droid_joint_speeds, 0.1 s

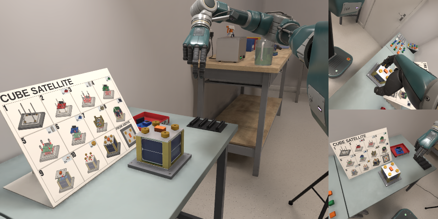R joints 124 78 -107 115 132 -78 -53, 386 -217 272, 1 1 -100, 0 100 1, 70, tips 15 4 124, 24 89 125, 6 89 125, -10 40 66, -21 39 59. Torso joints 631. Base. Camera 269 620 420, 26 -91 -31, -96 -27 -1

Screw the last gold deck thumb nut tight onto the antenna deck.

[0.00, 0.00, 0.00, 0.00, 0.00, 0.00, 0.00, 0.27, 0.000, 0.000, 0.000, 0.000, 0.000, 0.000, 0.000, 0.000, 0.000, 0.000, 0.000, 0.000, 0.000, 0.000, 0.000, 0.000, 0.000, 0.000, 0.00]
